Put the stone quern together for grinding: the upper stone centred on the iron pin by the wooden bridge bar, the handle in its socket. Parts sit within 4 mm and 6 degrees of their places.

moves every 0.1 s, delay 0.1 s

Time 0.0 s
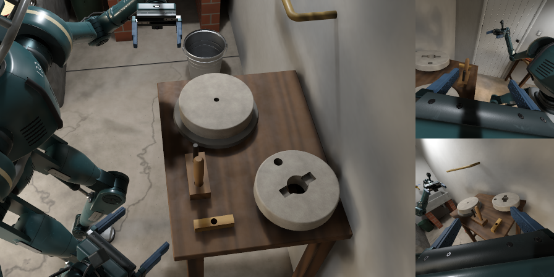C554 R470713344560525576578503438110e387754310 L467714482506522403400495493110e408752541

hold
R500497500 L500497500
R500490500e500490500 L500490500e500490500
R500482500e500482500 L500482500e499482500
R499478500e500478500 L500478500e500478500
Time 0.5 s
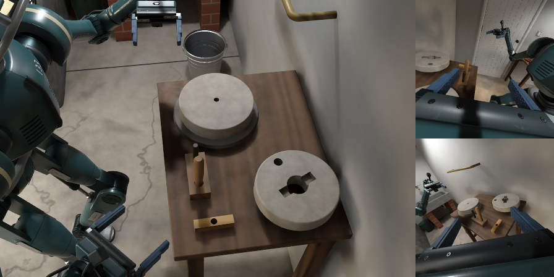C554 R470710344560525576578503438110e387752310 L467712482506522403400495493110e409751541

R500480500e500480500 L500480500e500480500
R500484500e499483501 L500484500e499483499
R500493500e499491501 Le499492499
L500499500
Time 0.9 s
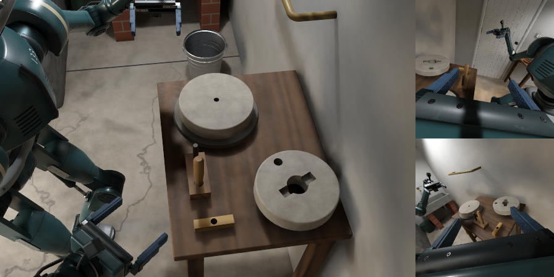C554 R470702344560525576578503438110e387743310 L467703482506522403400495493110e409742541

hold
hold
hold
hold
B505499507
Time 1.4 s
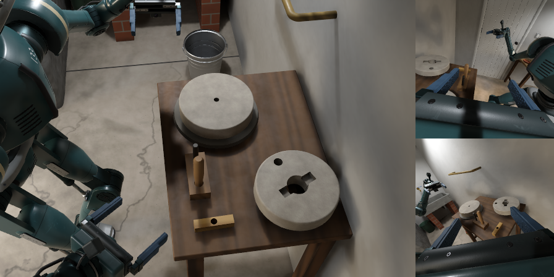C554 R469701344560525576578503438110e387743310 L467702482506522403400495493110e408741541

B514497520
B525495534
B535494547
B543493558
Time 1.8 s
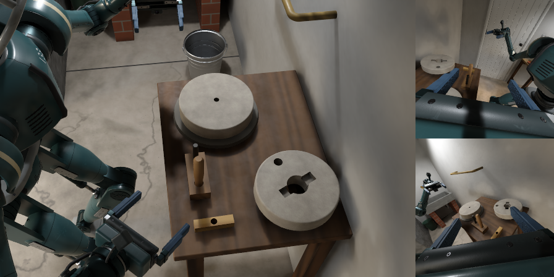C554 R479701348555525579582503442110e399743309 L469702486512522403401495487110e408741541

B549492566
B552492570
B552492571
B550492569
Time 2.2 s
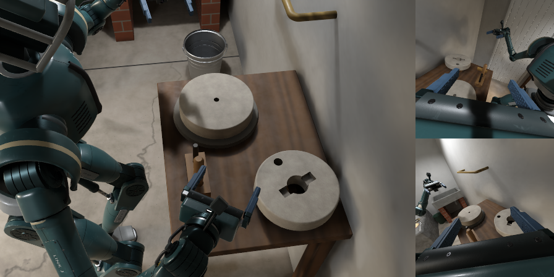C554 R513701366539525589591503459110e442743312 L477702499531522407405495468110e405741542

B546493563
B540494554
B531495543
B521496530
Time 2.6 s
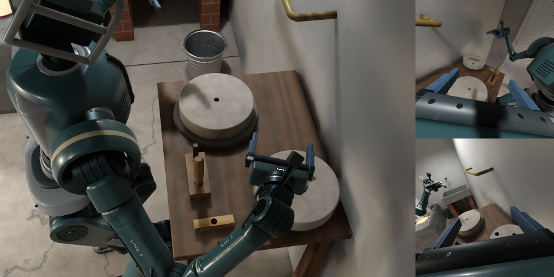C554 R545702393519525595598503480110e484743324 L481703516549522416414495449110e402741541

B510498515
hold
hold
hold
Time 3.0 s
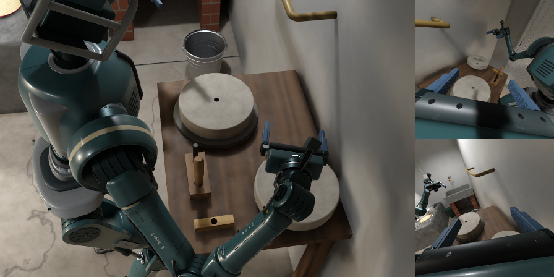C554 R550701399515525596599503484110e495743329 L481702519553522418416495445110e401741541

hold
hold
hold
R503499505498501502500 L503501495501500501460
R506499510495502504500 L506502488503500502460
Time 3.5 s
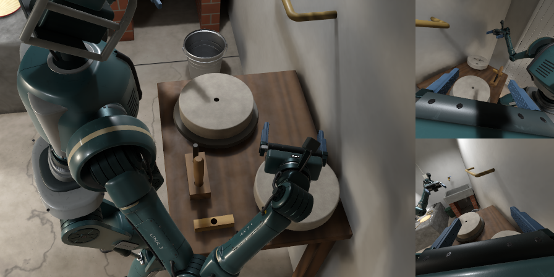C554 R550701399515525596599503483110e495743329 L481702519553522418416495445110e401741541

R510499516492504506500 L511503478506500503460
R513499519489506508500 L515505469509499505460
R515501518488507509500 L517507462510499506460
R515503514489508508500 L518509458511499507461
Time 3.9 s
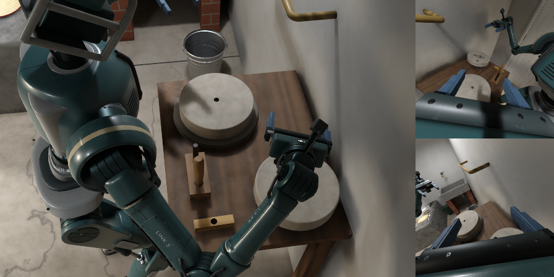C554 R554701405518538591597509477110e502734327 L486704509551532420417496445079e403738544

R513504508491508507500 L518510456512499507500
R511506504492508506500 L517511455512499507500e535483510
R511509501491509505500 L515513455512499507500e545490503
R513511499491511506500 L513515455511499507500
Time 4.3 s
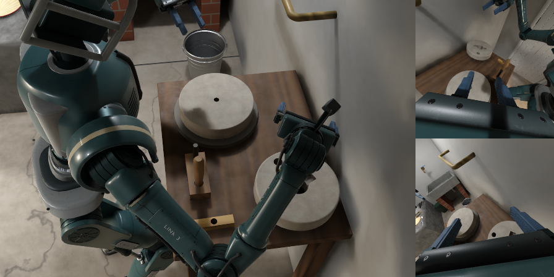C554 R559702410522552583593515466110e509726328 L493708493548549427418496443047e414729550

R514513496491512506500 L510516455511499507500
R515515492491513506500 L508518455511499507500
R514516489491514506500 L505520455511499507500
R513517487491514506500 L502522456510499507500
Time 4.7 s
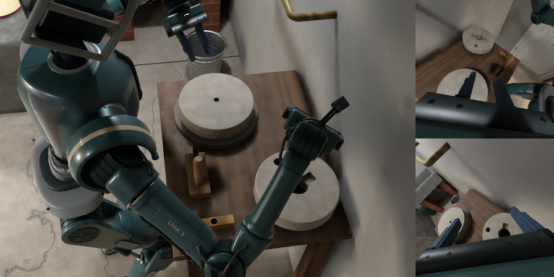C554 R566709408531567568582517446110e511722329 L499716470542568439419497441040e437727547

R513519484492514505500 L499524457510500506500
R513520482492514505500 L497526458510500505500
R511521479492514505500 L495526459509499505500
R510521477493515504500 L494527460508499506500
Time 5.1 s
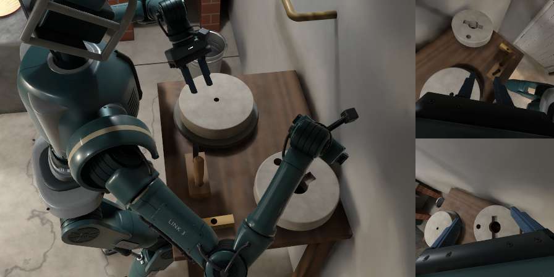C554 R572717401537578551567515427110e512720328 L499727451535580451420499440040e457726535

R509523475493515504500 L493527459508500506500
R508524473493515504500 L493527461509500505500
R506525472493515504500 L495529470507500504500
R505524470493515504500 L497530479504500503500
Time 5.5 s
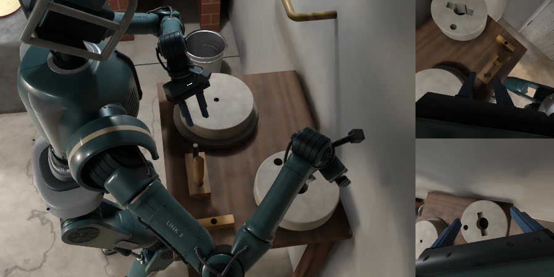C554 R576727390542585533548510413110e509719325 L496740433528589463420500439040e471727518

R505523471493515504500 L498524489502500502500
R504522473494514503500 L499516496
R502518479495510503500 L499508499
R502511485497506502500
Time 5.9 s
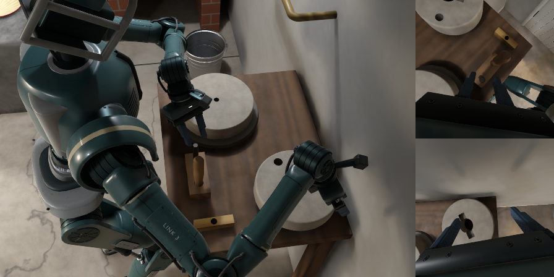C554 R578736379542589516528503404110e506719321 L496750427525591468421500439040e473730513

R501505493498503501500
hold
R500500501
hold
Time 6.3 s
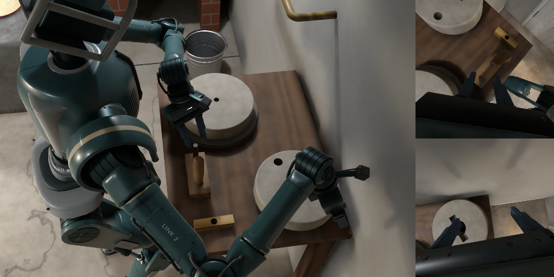C554 R578741373541591508520500402110e505719321 L495751427525591467421500439040e472731513

hold
L500504501
L500509502
L500516502
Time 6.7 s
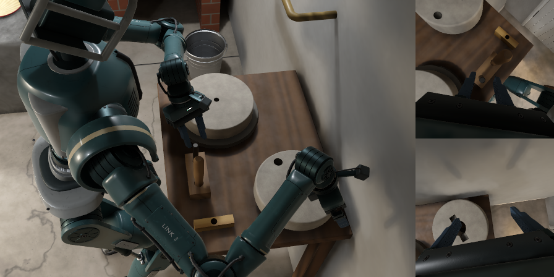C554 R578741373541591508520500402110e505719321 L495752427525591467421500439040e472731513

L500521502
L500523501
L500521500500499500488
L500517500
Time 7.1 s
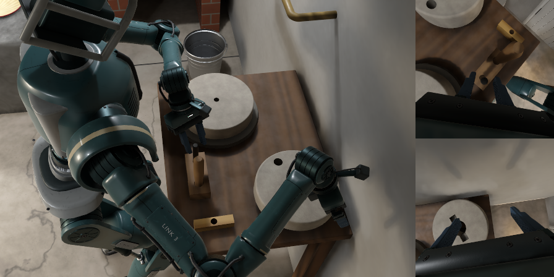C554 R578741373541591508520500402110e505719321 L495760428525591467421500439040e468735515

L500511500500500500500
L500506500
hold
hold
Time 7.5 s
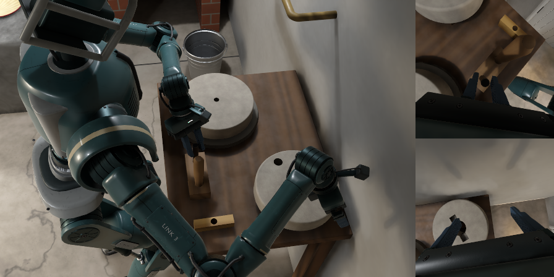C554 R578741373541591508520500402110e505719321 L495766428525591468421500439028e466737516

hold
hold
L500500500500500500472
hold
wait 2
